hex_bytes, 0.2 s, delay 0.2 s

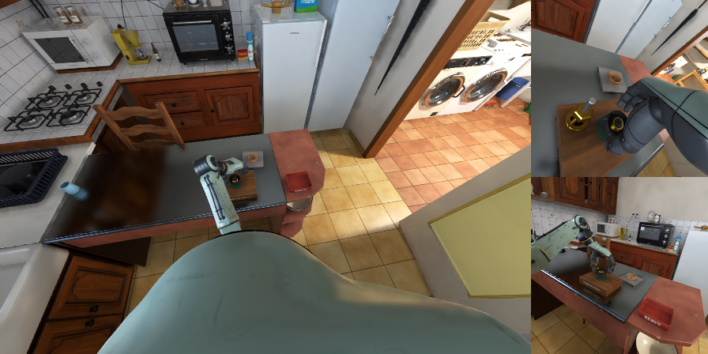R -164 750 521, 0 100 -1, 58 0 81, 72, tips 19 11 148, 27 102 150, 5 102 150, -16 102 146. Camera 852, 0 82 57, 100 0 0

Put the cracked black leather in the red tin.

7FE7FF80A8008008006767FF8268008007E98007FF7E48007FF7E4800
